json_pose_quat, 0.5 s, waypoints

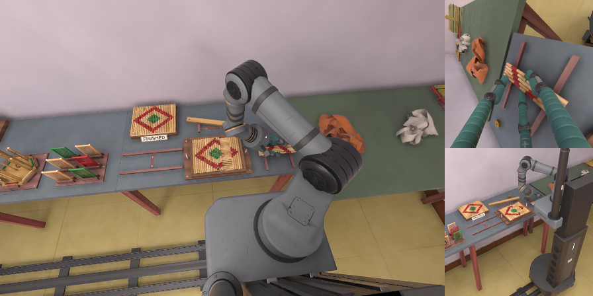R 431 -145 42, 1 -73 -68, -87 33 -36, 50. Base. Head -6 61. Camera 6 162 861, 48 -5 -87, -11 -99 0
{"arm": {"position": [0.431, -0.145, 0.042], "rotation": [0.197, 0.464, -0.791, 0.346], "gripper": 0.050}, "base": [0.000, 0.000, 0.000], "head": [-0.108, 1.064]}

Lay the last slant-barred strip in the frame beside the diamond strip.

{"arm": {"position": [0.431, -0.113, 0.090], "rotation": [0.236, 0.372, -0.838, 0.323], "gripper": 0.045}, "base": [0.000, 0.001, 0.000], "head": [-0.115, 1.060]}
